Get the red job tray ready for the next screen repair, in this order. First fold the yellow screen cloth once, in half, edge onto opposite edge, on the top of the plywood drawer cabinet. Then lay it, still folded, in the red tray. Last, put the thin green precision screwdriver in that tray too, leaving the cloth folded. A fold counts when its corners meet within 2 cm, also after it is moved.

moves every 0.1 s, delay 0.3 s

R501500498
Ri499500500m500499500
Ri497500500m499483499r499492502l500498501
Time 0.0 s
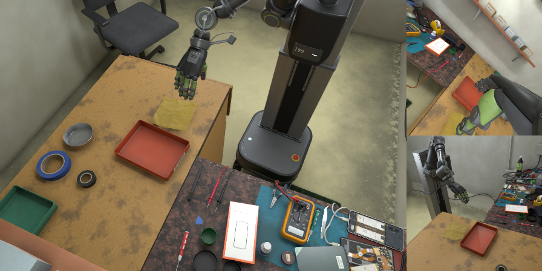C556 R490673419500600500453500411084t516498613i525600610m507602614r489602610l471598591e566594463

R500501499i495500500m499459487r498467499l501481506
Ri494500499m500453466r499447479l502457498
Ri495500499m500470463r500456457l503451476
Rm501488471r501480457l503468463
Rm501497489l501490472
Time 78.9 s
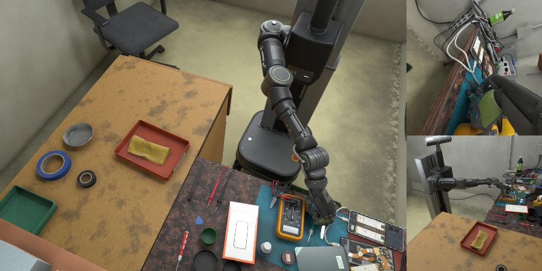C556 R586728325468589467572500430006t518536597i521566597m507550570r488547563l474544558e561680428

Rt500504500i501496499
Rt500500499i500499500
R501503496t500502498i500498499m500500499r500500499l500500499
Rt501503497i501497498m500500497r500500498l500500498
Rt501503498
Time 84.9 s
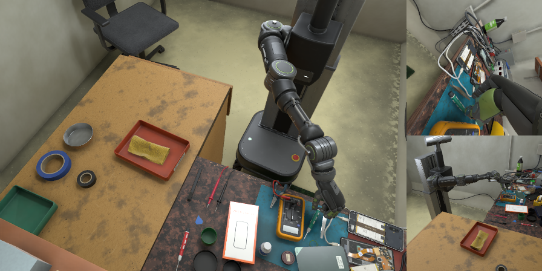C556 R588714326471591470574502433011t516531613i518568613m507550571r488546563l474544558e563673428

Rt500498501l500500501
Rr500500501l500500501
hold
hold
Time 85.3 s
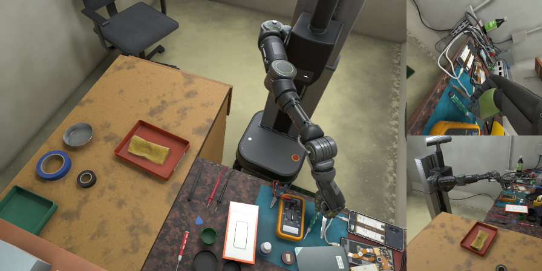C556 R588714326471591470574502433002t517538612i519562612m507550570r488546563l474544558e563673428

R500508496500499501500t500499500i500501500
R500514495501498502500
R501516495501498503500
R502513496
R501507496500499502500
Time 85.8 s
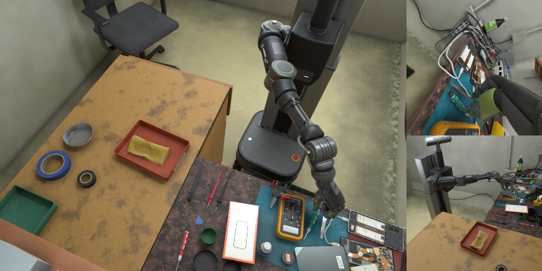C556 R588715326470591470574502433008t516533613i519566613m507550571r488546564l474544558e563673428

hold
hold
hold
R500506495500502497500
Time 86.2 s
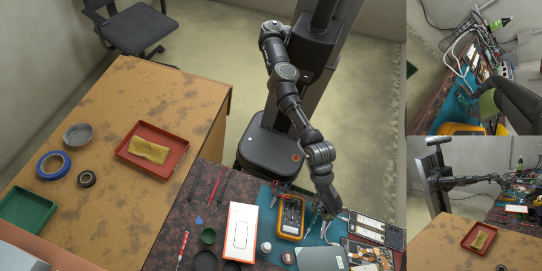C556 R588719326468590469576505435008t516533613i519565613m507550571r488546564l474544558e566676428

R500510495499503495500
R500513496499503496500
R500512497
R501508497
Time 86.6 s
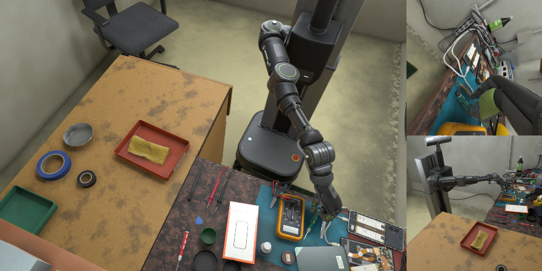C556 R588721326470591470575502433008t516533613i519565613m507550571r488546564l474544558e564676428

R501504496
hold
hold
hold
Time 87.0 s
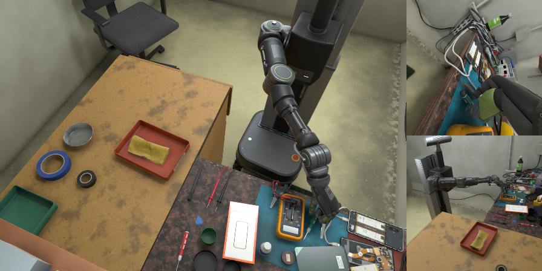C556 R588724326471591469574501432008t516533613i519565613m507550571r488546564l474544558e562677428

R501502496
R501503496
R501504497
R500504497
R500504497
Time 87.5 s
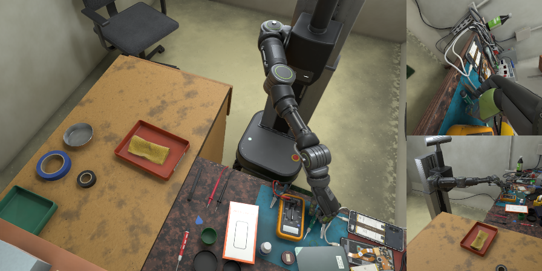C556 R588724326471591469574501432008t516533613i519565613m507550571r488546564l474544558e563678428

R500505496
hold
hold
hold
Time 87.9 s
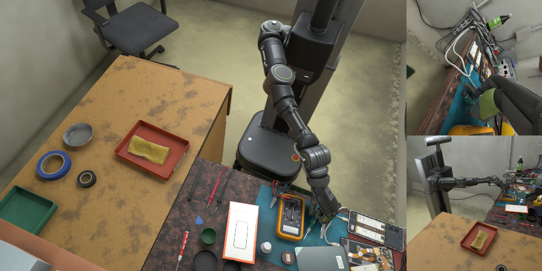C556 R588725326471591469574500432008t516533613i519565613m507550571r488546564l474544558e563678428

Rt501505500i501494499
R500504496
Rt501505500i501495499
R500504495t501506500i501495499
R500503495t501507500i499500500
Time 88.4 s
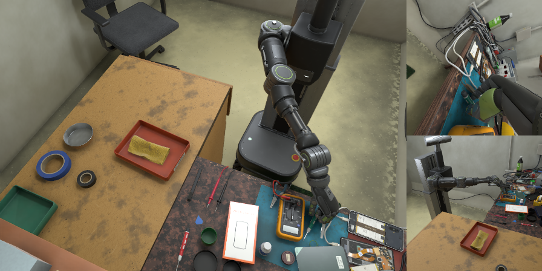C556 R588725326471591469574501432007t516534613i519563612m507550571r488546564l474544558e563678428

Rt501506498i500497499m500500499l500500499
Rt502509496i501494498m500500498r500500498l500500498
Ri501493498m500499497l501500498
Rt501509497r500500498l501500498
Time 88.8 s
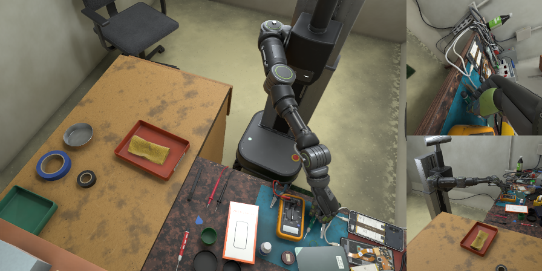C556 R588725326471591470574501432002t515536615i520559612m507550571r488546564l474544558e563678428

R501503496m500500497r500500498l501500498
Rm500500497r500500498l500500498
Rr500500498l500500498
hold
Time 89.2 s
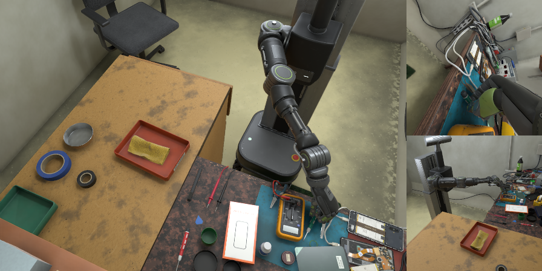C556 R588725326471591469574501432000t515537613i520558611m507549568r488546562l475544556e563678428

Rm500500498r500500498
hold
R501502496
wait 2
R501501496
R501499496
R500498496m500501499r500501499l500501499
R500496496t502505499i501496499m500501500
